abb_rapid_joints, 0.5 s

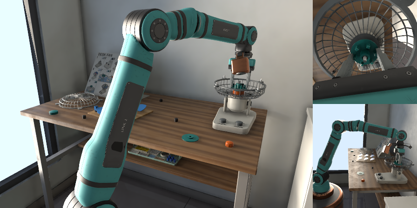R joints 42 18 79 0 82 156, 638 -527 175, 0 0 -100, -32 -95 0, 58. Base. Camera -497 -293 441, 94 14 -32, 14 -99 0
MoveAbsJ [42.4,18.2,79.3,-0.1,82.3,156.4], vmax, fine, tool0;
g_MoveTo 57.8;
Set_base [0.0,0.0,0.0];

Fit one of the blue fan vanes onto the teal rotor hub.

MoveAbsJ [42.3,18.2,79.4,-0.1,82.4,156.4], vmax, fine, tool0;
g_MoveTo 72.8;
Set_base [0.1,0.1,0.0];
